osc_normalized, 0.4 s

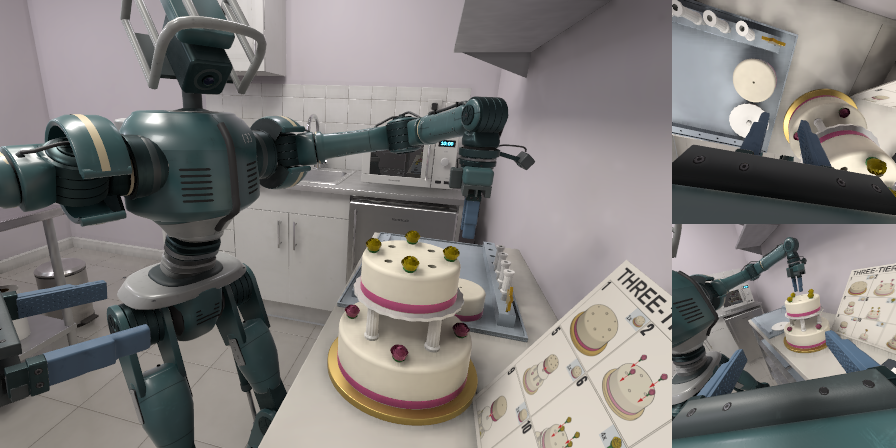R 394 -318 238, 8 99 -9, 100 -8 1, 110. L 533 260 224, 0 0 -100, 41 -91 0, 41. Base. Camera 757 -429 438, -59 75 -30, 77 63 4

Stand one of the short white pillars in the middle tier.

[0.000, 0.000, 0.000, 0.000, 0.000, 0.000, -1.00, 0.197, 0.465, -0.205, -0.009, 0.006, -0.033, 0.31, 0.000, 0.000, 0.000]
